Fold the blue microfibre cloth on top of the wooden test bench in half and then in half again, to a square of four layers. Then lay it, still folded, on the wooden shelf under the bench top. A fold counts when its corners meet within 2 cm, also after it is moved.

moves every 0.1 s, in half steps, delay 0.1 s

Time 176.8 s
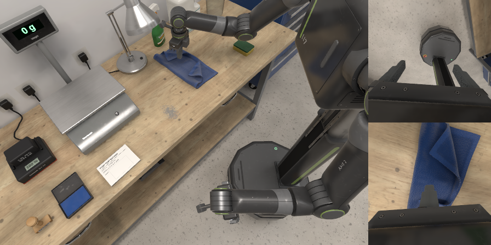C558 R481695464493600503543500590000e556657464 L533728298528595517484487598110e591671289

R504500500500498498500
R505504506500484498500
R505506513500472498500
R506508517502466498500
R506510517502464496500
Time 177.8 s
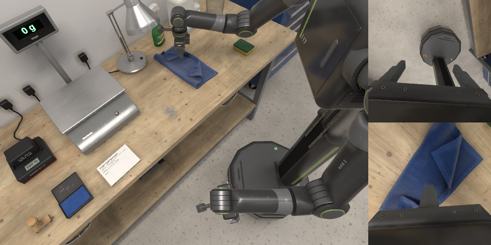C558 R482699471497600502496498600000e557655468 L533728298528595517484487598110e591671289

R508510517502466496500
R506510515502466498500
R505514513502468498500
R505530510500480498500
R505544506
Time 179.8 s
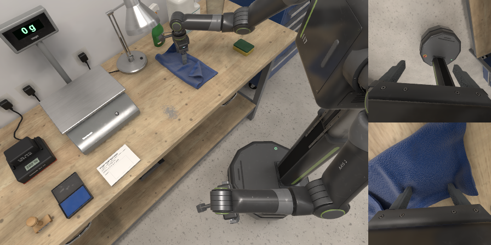C558 R481711483500600502464498593097e553652470 L533728298528595517484487598110e591671289

R496502523
R494502523
R494502523
R498502516
hold
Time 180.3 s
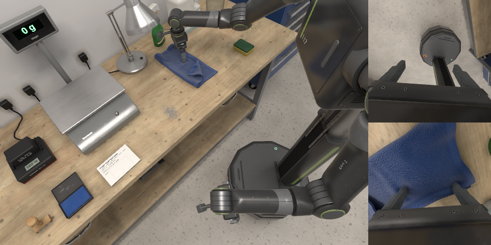C558 R479711488500600502464498593105e550649472 L533728298528595517484487598110e591671289

hold
hold
hold
R506480503502500500490
R510460501502498500490
R513458493500486500490
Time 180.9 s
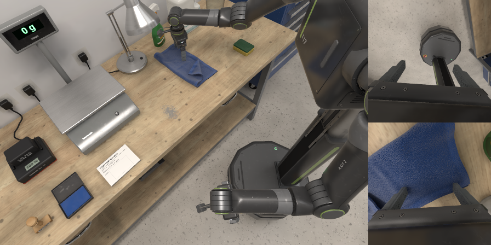C558 R480706488500600502462498592096e552649473 L533728298528595517484487598110e591671289

R518462484500472500460
R521468476500464498460
R521474470498464498460
R522488463498464498460
R524498461498464498500
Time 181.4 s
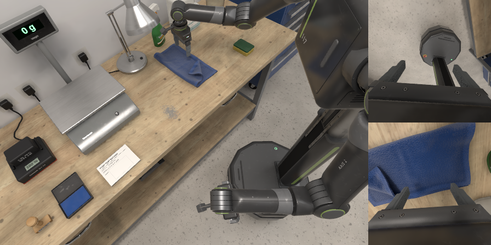C558 R485700480500600501433499575074e557652474 L533728298528595517484487598110e591671289

R526504461498466498460
R526504459500466498460
R528504457500464498460
R526504459498464498460
R524508461498464496460
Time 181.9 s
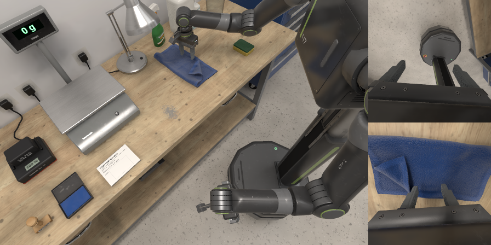C558 R491702470502600500414501551038e563657469 L533728298528595517484487598110e591671289

R520512466498466498462
R516528476500480498500
R511544487500492498500
R505542493
R502532500500500502521
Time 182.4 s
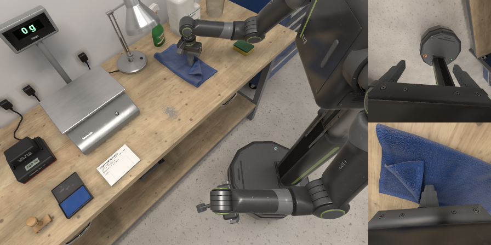C558 R494710465504600500407503536000e565661463 L533728298528595517484487598110e591671289

R502518500500500502500
hold
hold
hold
hold
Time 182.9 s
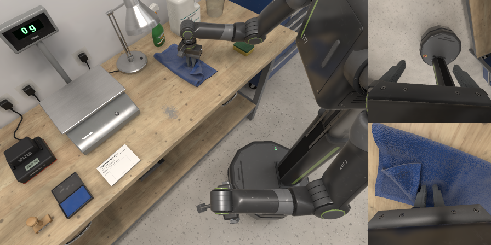C558 R494711465503600500406502535020e566662463 L533728298528595517484487598110e591671289

R502508502500502500522
R510508499
R520506496500500500529
R525508493
R525506493500500498529
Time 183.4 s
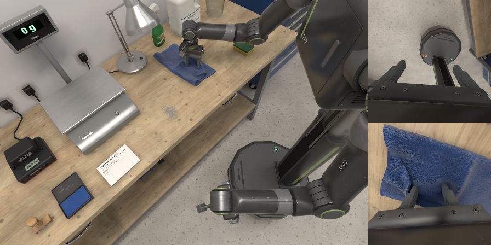C558 R497711463502600500406502535062e569663462 L533728298528595517484487598110e591671289

R527506493
R527506493500502498529
R527506493
R527506493
R527506493498500498500
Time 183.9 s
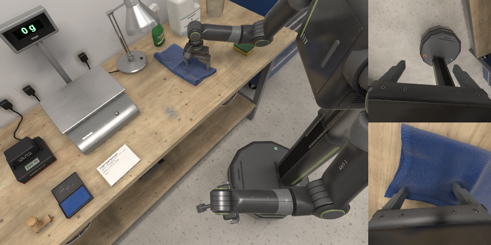C558 R503711461502600501407502536105e574665462 L533728298528595517484487598110e591671289

R529506491
R521506494
hold
R508506499
hold
R506502499
R506480501
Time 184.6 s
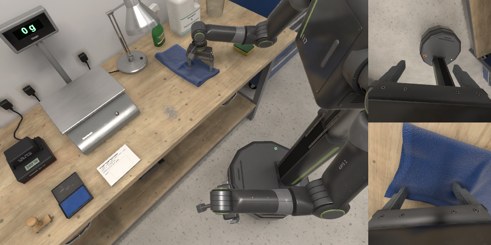C558 R506711460502600500406501535105e577666462 L533728298528595517484487598110e591671289

R501454506500504498490
R484442518500516500490
R469444528500528500469
R461448534500534500500
R460450539500536500500
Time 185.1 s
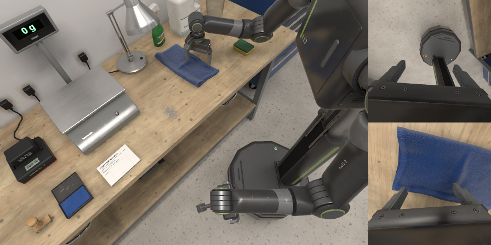C558 R500698466502600500414502552095e570660470 L533728298528595517484487598110e591671289

R460450539500536502500
R461454534500532502500
R478470520500520500500
R495488507
hold
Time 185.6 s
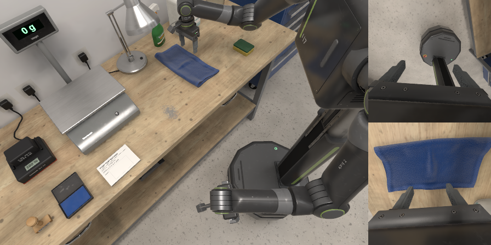C558 R492689473502600499429502570074e562653476 L533728298528595517484487598110e591671289

hold
hold
hold
R485536494500500502500
R470570485502502504500
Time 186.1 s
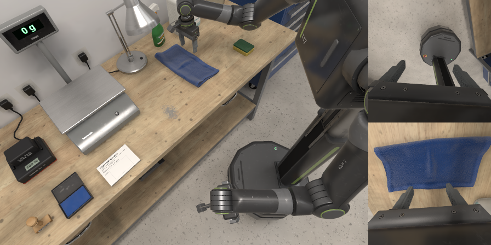C558 R490694472501600499429501570074e561654474 L533727298528595517484487598110e591671289

R468576483
R475566489
R487554493500500502500
R500542498
R504522500
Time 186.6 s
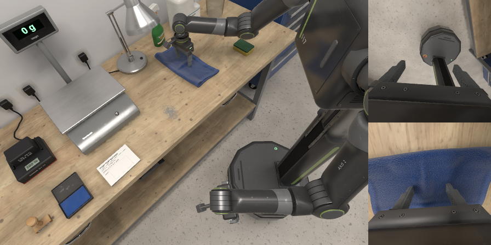C558 R485709470500600500429500570074e558657465 L533728298528595517484487598110e591671289

hold
hold
hold
R502502500
R502506500500502502500
R504506498
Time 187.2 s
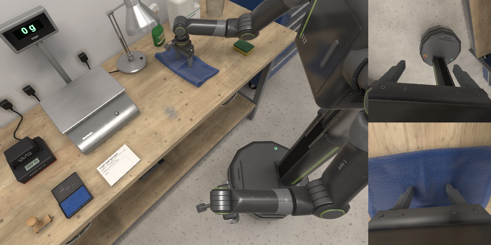C558 R485711470499600500429500571074e559658465 L533728298528595517484487598110e591671289

R504504498
hold
R502504500
R502506500500500498490
R502506500500500498490
R502506500500500500490
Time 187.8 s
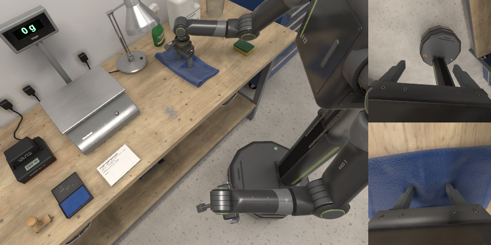C558 R485711470500600500430500571074e558657465 L533728298528595517484487598110e591671289

hold
R504506500500500500490
R504506500500500500490
R504506500500500500490
R504506500500500500490
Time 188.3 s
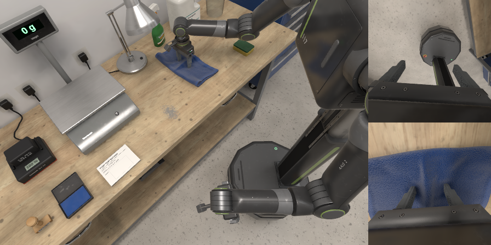C558 R485711470499600500429499571055e558658465 L533728298528595517484487598110e591671289

R504506500500500500490
R504506502500500500490
R504506502500500500490
R504508502500502500490
R504508500500502500490
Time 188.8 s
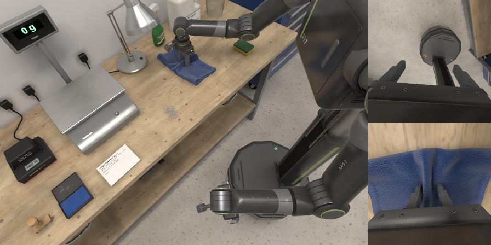C558 R485711470499600500430499571029e559658465 L533728298528595517484487598110e591671289

R504506500500500498490
R504506500500500498490
R504508502500500500490
R504506502500500500491
R504506502500500500494
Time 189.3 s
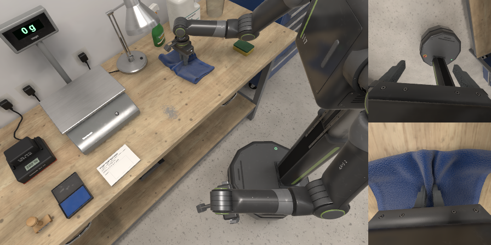C558 R485711470499600501430499571011e558658464 L533728298528595517484487598110e591671289

R504508502500500500495
R504508502500500500495
R504508502500500498495
R504508502500500498495
hold
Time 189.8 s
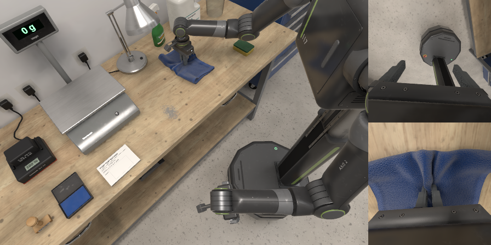C558 R485711470499600501430499571009e558658464 L533728298528595517484487598110e591671289

hold
R504482502
R504464502500500502500
R504448502505494510500
R504436500512486515500
R504428500514482521500
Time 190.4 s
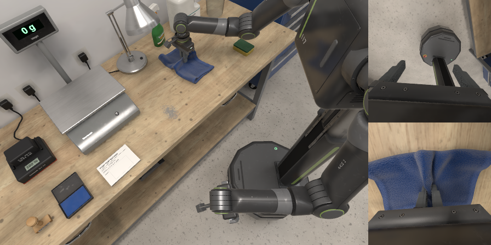C558 R485701470493600505427492567009e562658467 L533728298528595517484487598110e591671289

R500428500515482523500
R492432503516482522500
R485436508516482522500
R475438513516482522500
R467440516516480522500
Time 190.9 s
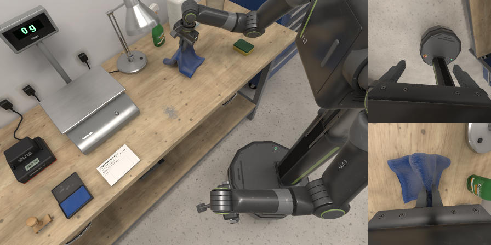C558 R483684471473595515421469553009e566658471 L533728298528595517484487598110e591671289

R462442516517480524500
R465446516515482523500
R481466508510490515500
R494486501
hold
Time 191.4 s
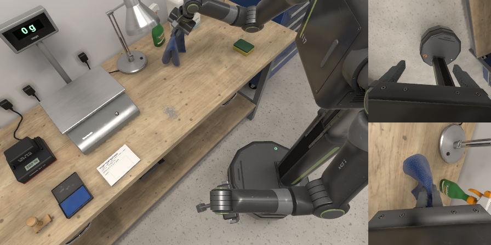C558 R475672475455587521422450537009e565655474 L533728298528595517484487598110e591671289

hold
hold
hold
R504500500
R504500502
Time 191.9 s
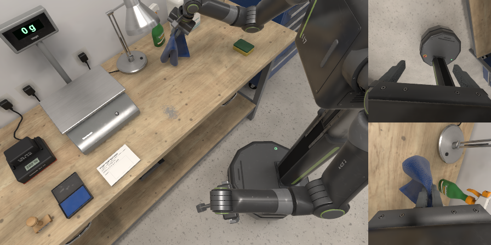C558 R475672475455587521422450538009e565655474 L533728298528595517484487598110e591671289

hold
hold
hold
hold
hold
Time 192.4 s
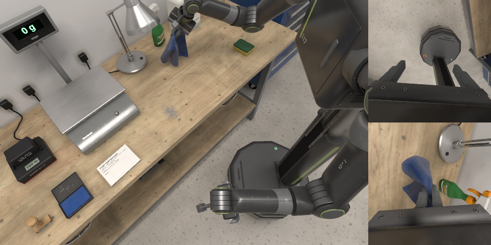C558 R475673475455587521422450538009e565655474 L533728298528595517484487598110e591671289

hold
hold
R504502498
R511522493502498504500
R523544485505498506500
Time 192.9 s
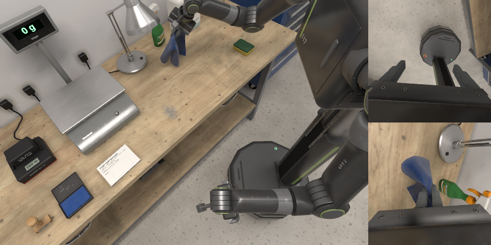C558 R476675475454586521422450537009e567657473 L533728298528595517484487598110e591671289

R534550480505498508500
R544544477505498510500
R552530474503500510500
R556520474503500510500
R558518474505500510500
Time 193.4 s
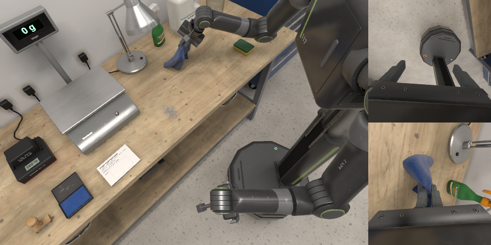C558 R487685468448582524426443535009e584666465 L533728298528595517484487598110e591671289

R558522474505500510500
R556526476505500510500
R554530476505500510500
R552534476505500510500
R550534477505500510500
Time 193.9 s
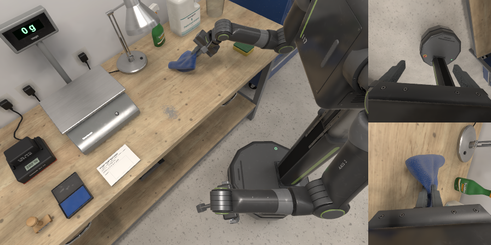C558 R501692462442577527430436532009e605671450 L533728298528595517484487598110e591671289

R552534476503500510500
R552532476503500508500
R554532478503498508500
R554532476503500508500
R556532476503500506500
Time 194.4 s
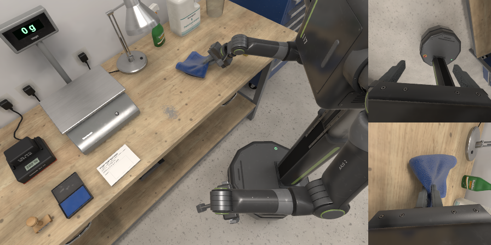C558 R515702456436571529435430530009e624670433 L533728298528595517484487598110e591671289

R550528479502500504500
R531516487502500504500
hold
hold
R500500502
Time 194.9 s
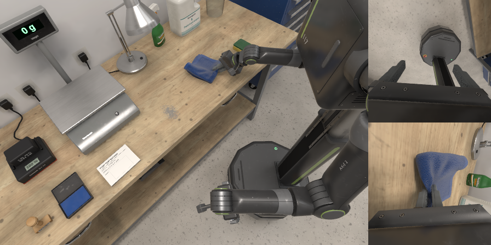C558 R523707452435569531437428529009e631667425 L533728298528595517484487598110e591671289

hold
hold
R504498502485500508500
R504496504471500513500
R505496508465498516500
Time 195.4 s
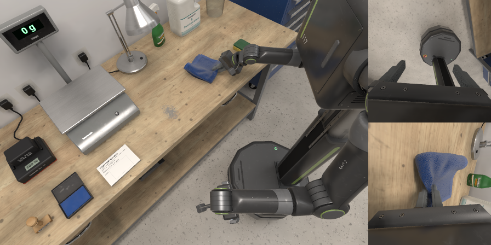C558 R523706452432569524441428537009e633666431 L533728298528595517484487598110e591671289

R503496508464500518500
R503496506464500518500
R504494504467500516500
R502494504481500510500
hold
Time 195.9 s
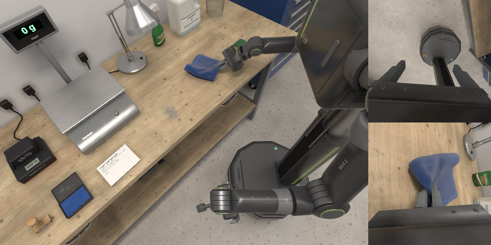C558 R524705453422563504450434556009e639662448 L533728298528595517484487598110e591671289

R502500500498500500500
hold
hold
R500480500503500492500
R498460502506500485500
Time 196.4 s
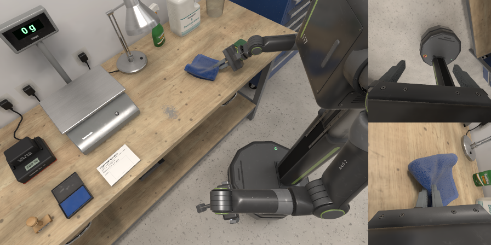C558 R524705453423563504449435556009e638662449 L533728298528595517484487598110e591671289

R494448503510498479500
R490446503511496475500
R487442505513496472500
R487442505513496470500
R488442505513496468500
